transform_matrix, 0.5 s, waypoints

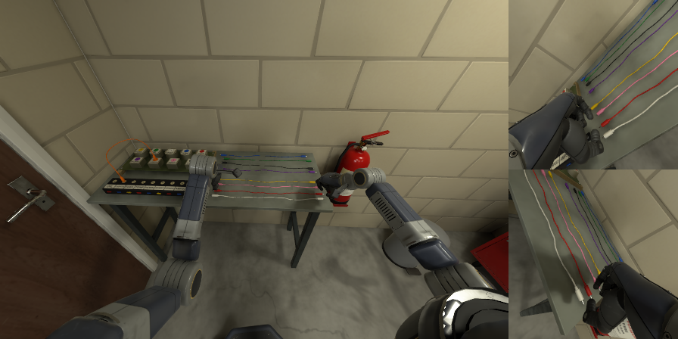R 585 -360 50, 9 -11 -99, 91 42 4, 10, tips 18 29 107, 17 65 108, 7 43 74, -10 41 66, -21 39 60. L 639 109 95, 5 13 -99, -99 13 -4, 10, tips 18 -29 106, 18 -65 108, 6 -43 74, -10 -40 66, -21 -39 60. Base. Camera 118 -9 626, 75 -6 -66, -8 -100 0
right matrix: -0.409 0.908 0.088 0.585 0.902 0.417 -0.109 -0.360 -0.136 0.035 -0.990 0.050; gripper: 0.010; thumb: 0.018 0.029 0.107; index: 0.017 0.065 0.108; middle: 0.007 0.043 0.074; ring: -0.010 0.041 0.066; little: -0.021 0.039 0.060
left matrix: -0.128 -0.990 0.054 0.639 -0.982 0.134 0.133 0.109 -0.139 -0.036 -0.990 0.095; gripper: 0.010; thumb: 0.018 -0.029 0.106; index: 0.018 -0.065 0.108; middle: 0.006 -0.043 0.074; ring: -0.010 -0.040 0.066; little: -0.021 -0.039 0.060
base: 0.000 0.000 0.000

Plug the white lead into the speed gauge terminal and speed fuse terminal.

right matrix: -0.408 0.908 0.089 0.584 0.902 0.417 -0.110 -0.359 -0.137 0.036 -0.990 0.023; gripper: 0.011; thumb: 0.017 0.028 0.106; middle: 0.007 0.044 0.075; little: -0.021 0.039 0.059
left matrix: -0.128 -0.990 0.055 0.637 -0.982 0.134 0.133 0.109 -0.139 -0.037 -0.990 0.074; index: 0.017 -0.066 0.108; ring: -0.010 -0.040 0.065; little: -0.022 -0.040 0.059
